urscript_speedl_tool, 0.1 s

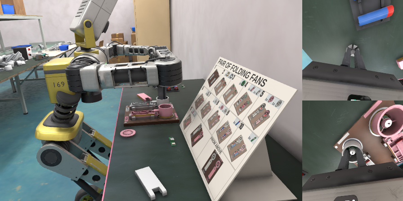R 34 351 1017, 0 100 0, -44 0 -90, 21. L 6 386 1387, 0 100 0, -44 0 -90, 13. Base. Camera 1155, -2 33 94, 100 5 0

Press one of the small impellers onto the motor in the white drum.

speedl(in_tool([0.000, 0.000, 0.000, 0.00, 0.00, 0.00]), a=5) # right
rq_move(187) # right
speedl(in_tool([0.000, 0.000, 0.000, 0.00, 0.00, 0.00]), a=5) # left
rq_move(236) # left
set_base([0.000, 0.000, 0.00])
